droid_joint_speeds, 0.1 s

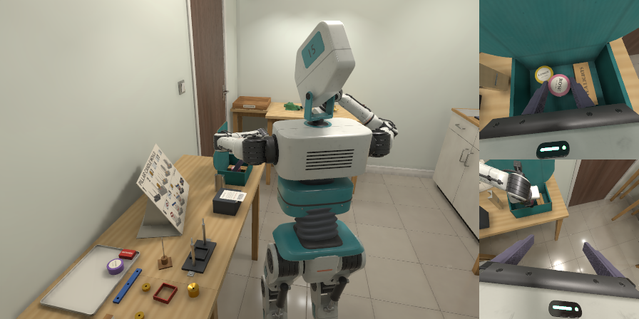R joints 75 41 -48 111 79 -91 17, 513 -111 293, 40 40 -82, 71 -71 0, 128. L joints 76 22 -90 75 50 -101 122, 581 255 59, 20 54 -82, 94 -35 0, 55. Torso joints 364. Base. Camera -926 415 810, 90 -11 -42, -12 -99 -1

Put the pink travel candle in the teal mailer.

[0.00, -0.01, 0.00, -0.01, 0.00, 0.00, 0.00, 0.00, -0.10, -0.06, -0.09, -0.15, -0.04, 0.15, 0.03, 0.63, -0.001, 0.000, 0.000, 0.00]
